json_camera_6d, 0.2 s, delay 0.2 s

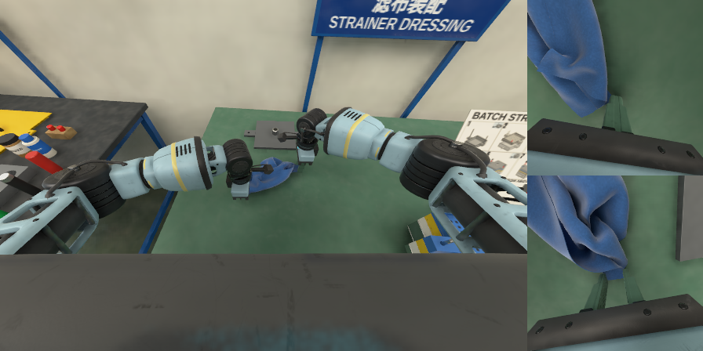R 144 -37 701, -1 58 81, 2 -81 58, 28. L -67 72 624, 1 58 82, -2 82 -58, 0. Base. Head 0 54. Camera 568, 0 -58 -81
{"right": {"position": [0.144, -0.037, 0.701], "rotation": [-1.000, -0.023, 0.009, 0.023, -0.814, 0.581], "gripper": 0.028}, "left": {"position": [-0.067, 0.072, 0.624], "rotation": [1.000, 0.011, -0.017, -0.019, 0.816, -0.577], "gripper": 0.000}, "base": [0.000, 0.000, 0.000], "head": [-0.001, 0.951]}

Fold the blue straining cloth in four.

{"right": {"position": [0.144, -0.037, 0.702], "rotation": [-1.000, -0.022, 0.008, 0.023, -0.814, 0.580], "gripper": 0.028}, "left": {"position": [-0.067, 0.073, 0.626], "rotation": [1.000, 0.004, -0.012, -0.010, 0.817, -0.576], "gripper": 0.002}, "base": [0.000, 0.000, 0.000], "head": [-0.003, 0.950]}
